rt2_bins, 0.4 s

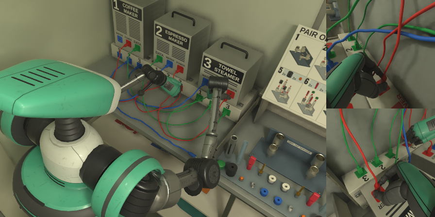R 688 -151 145, 75 -37 -54, 0 83 -56, 3, tips 16 34 124, 16 59 126, 6 45 63, -11 43 56, -22 42 50. L 683 107 40, 73 20 -65, -1 96 28, 4, tips 15 -33 124, 16 -59 126, 6 -45 63, -10 -43 56, -22 -42 51. Base. Camera -219 -472 983, 57 41 -71, 61 -79 4

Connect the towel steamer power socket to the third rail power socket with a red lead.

0 138 129 128 128 131 127 255 128 128 128 128 128 128 128 128 128 128 128 128 128 128 128 138 129 128 126 135 117 254 128 128 128 128 128 128 128 128 128 128 128 128 128 128 128 128 128 128
